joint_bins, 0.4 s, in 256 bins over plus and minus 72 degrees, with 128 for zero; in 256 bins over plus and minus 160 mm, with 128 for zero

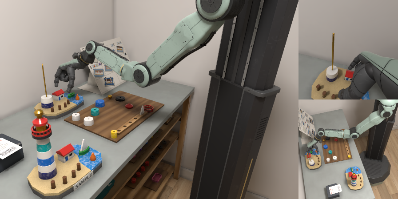R joints 73 36 66 25 -65 -1, 406 -661 124, 38 14 -91, 39 -92 2, 50, tips 19 8 149, 19 103 150, 8 52 89, -14 49 79. Torso joints 702. Base. Camera 692 549 634, -51 -74 -43, -84 54 6

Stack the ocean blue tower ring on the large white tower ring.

140 112 152 130 117 127 112 128 128 128 128 128 128 128 128 128 128 128 128 128 128 128 128
